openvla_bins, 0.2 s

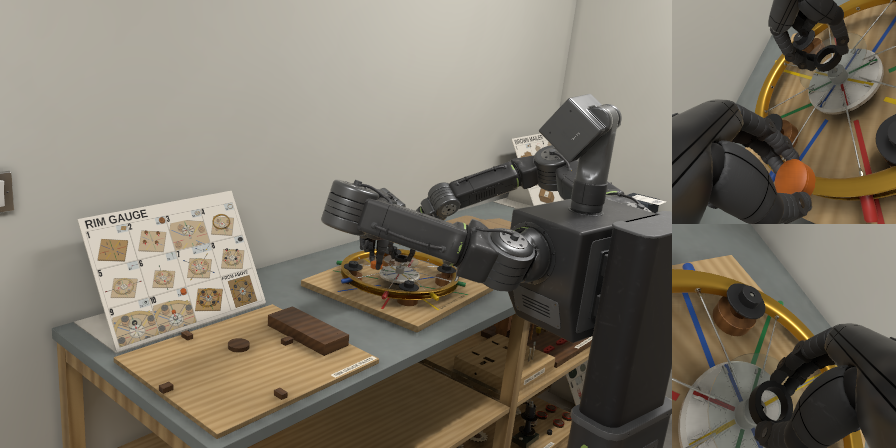R 178 87 1991, -7 95 31, -87 -21 45, 29, tips 12 17 104, 20 59 105, 6 59 105, -9 36 47, -18 35 43. L 102 97 1845, -7 95 31, 14 32 -94, 22, tips 13 -21 104, 20 -56 105, 5 -56 105, -8 -35 48, -18 -34 43. Base. Camera 787, 7 -95 -31

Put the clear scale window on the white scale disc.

128 129 128 127 128 128 46 128 128 128 128 128 128 128 128 128 128 128 128 128 128 128 128 128 128 128 128 128 24 128 128 128 128 128 128 128 128 128 128 128 128 128 127 127 128 128 128
